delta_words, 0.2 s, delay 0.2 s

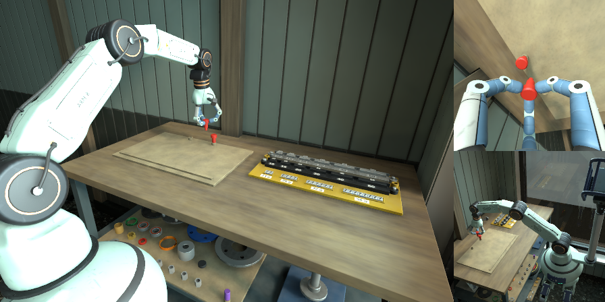R -84 312 1004, 6 99 13, -100 7 -2, 22, tips 0 -20 132, 16 9 132, -16 9 133. Base. Camera 414, 0 40 92, 100 0 0

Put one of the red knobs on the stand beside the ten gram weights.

R right 90 near 62 tipaway 0 close 15t500502499i497498498m504498498
